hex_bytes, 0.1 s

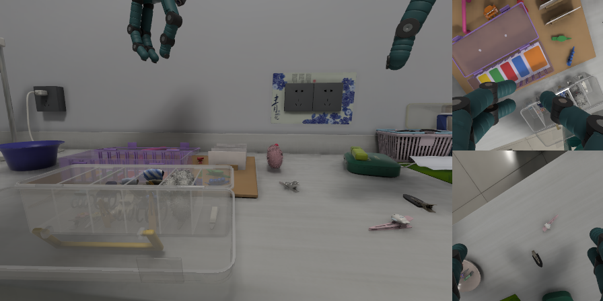R 226 -58 179, 0 100 0, -82 0 57, 126, tips 0 -75 146, 12 74 147, -12 74 147. L -128 -112 423, 0 100 0, 83 0 -56, 25, tips 0 22 146, 12 -20 147, -12 -20 147. Base. Head 34 10. Camera 884, 0 17 98, 100 0 0

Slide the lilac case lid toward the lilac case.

8008008008008008000008008008008008008008008008008027C38008017FF8E4CC58008008008008008008008008008047FE7FF800800
